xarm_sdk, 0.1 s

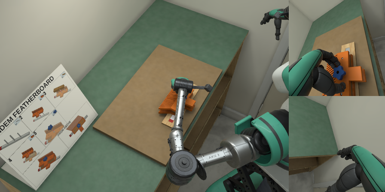R 477 -265 1088, -1 0 -100, 98 -18 -1, 96, tips 15 -12 123, 21 106 124, 4 106 125, -13 107 122, -28 104 102. L 450 243 954, 0 1 -100, -81 59 1, 45, tips 15 -17 125, 24 -77 126, 6 -77 125, -10 -41 66, -21 -39 59. Base. Camera -221 853 2109, 52 -32 -79, -52 -85 0
right.set_servo_cartesian([476.9, -265.4, 1088.0, -179.6, -0.1, 79.4])
right.set_gripper_position(850)
right.move_thumb(14.9, -12.0, 123.1)
right.move_index(21.1, 105.7, 124.2)
right.move_middle(4.0, 106.3, 125.3)
right.move_ring(-12.5, 106.7, 121.6)
right.move_little(-28.1, 104.4, 102.2)
left.set_servo_cartesian([450.3, 243.3, 953.9, 179.5, 0.3, -126.2])
left.set_gripper_position(400)
left.move_thumb(14.7, -16.8, 124.6)
left.move_index(23.9, -77.2, 125.5)
left.move_middle(5.9, -76.9, 125.4)
left.move_ring(-9.9, -40.6, 65.9)
left.move_little(-21.2, -39.3, 59.1)
base.move(0.0, 0.0, 0.0)

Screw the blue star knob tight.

right.set_servo_cartesian([477.2, -265.7, 1087.7, -179.6, -0.1, 79.4])
left.set_servo_cartesian([450.0, 242.4, 953.6, 180.0, 0.2, -100.2])
left.move_index(23.4, -77.6, 125.6)
left.move_middle(5.9, -76.8, 125.4)
left.move_ring(-9.9, -39.8, 65.8)
left.move_little(-20.8, -39.4, 59.5)
